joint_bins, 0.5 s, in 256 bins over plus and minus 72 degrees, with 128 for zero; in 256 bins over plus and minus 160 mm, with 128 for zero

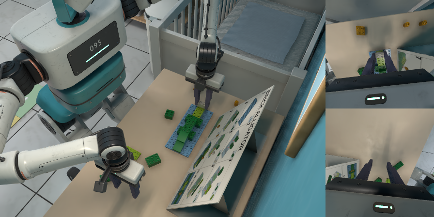R joints 99 48 -94 103 -84 92 -46, 460 -230 118, 0 0 -100, -98 -18 0, 54. L joints 116 44 -128 112 101 -66 159, 423 220 48, 0 0 -100, 99 17 0, 30. Torso joints 246. Base. Camera 799 -419 977, -41 45 -79, 77 64 -4

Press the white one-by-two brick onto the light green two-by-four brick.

128 128 128 127 128 128 128 108 121 130 132 127 123 127 129 41 128 128 128 128
